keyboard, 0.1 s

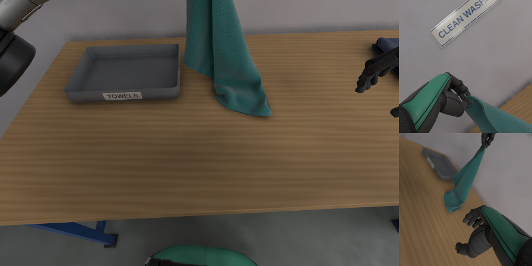R 326 246 251, -4 100 7, -50 -8 86, 51, tips 14 14 125, 21 80 126, 4 81 125, -13 81 122, -28 83 109. L 13 75 559, 7 82 57, -9 58 -81, 1, tips 15 -41 122, 21 -58 125, 4 -57 125, -12 -52 121, -27 -54 109. Base. Head 5 45. Camera 449, -1 81 58, 100 1 0

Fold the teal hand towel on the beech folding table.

L> d3 f1 x1 B 0 5 -0.2
